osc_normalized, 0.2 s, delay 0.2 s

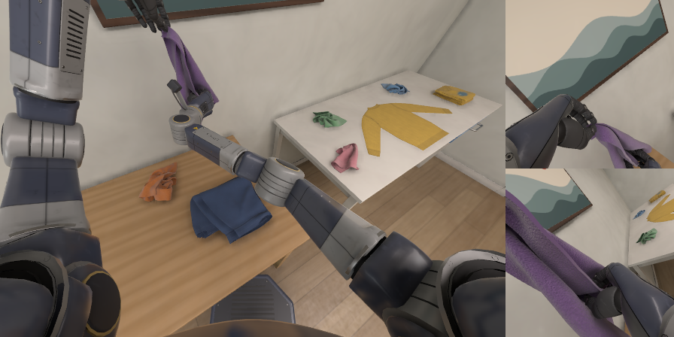R 722 222 1219, 80 57 -17, 58 -82 0, 0, tips 15 45 121, 20 59 125, 4 55 123, -13 53 122, -27 55 110. L 660 229 1429, 43 -7 -90, -89 -17 -42, 0, tips 17 -47 121, 23 -61 127, 3 -56 126, -13 -50 122, -28 -52 109. Base. Head 0 52. Camera 111 2 1544, 62 0 -79, 0 -100 0

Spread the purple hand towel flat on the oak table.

[0.000, 0.000, 0.000, 0.000, 0.000, 0.000, 1.00, 0.000, 0.000, 0.000, 0.000, 0.000, 0.000, -0.002, -0.008, 0.001, 0.000, 0.000, 0.000, 0.000, 0.000, 0.000, 0.000, 0.000, 0.000, 0.000, 0.000, 0.000, 1.00, 0.000, 0.000, 0.000, 0.000, 0.000, 0.000, 0.000, 0.000, 0.000, 0.000, 0.000, 0.000, 0.000, 0.000, 0.000, 0.000, 0.000, 0.000, 0.000, 0.000]
